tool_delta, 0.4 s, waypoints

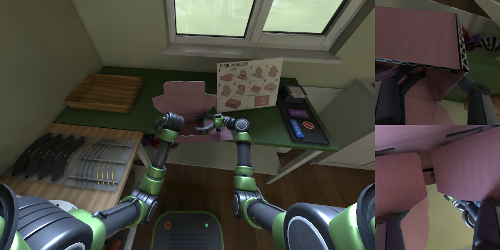R 55 611 487, -98 19 -3, 1 -8 -100, 75, tips 0 -46 146, 12 47 146, -12 45 147. L -114 652 485, 8 85 52, -100 9 0, 44, tips 0 26 145, 12 -41 146, -12 -30 146. Base. Head 0 52. Camera 687, 0 79 61, 100 0 0

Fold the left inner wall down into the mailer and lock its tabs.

R510501504499496501499t500500500i500500500m500499500 L500509508495502504489t500495499i500506500m500508500 B500500500 E501501
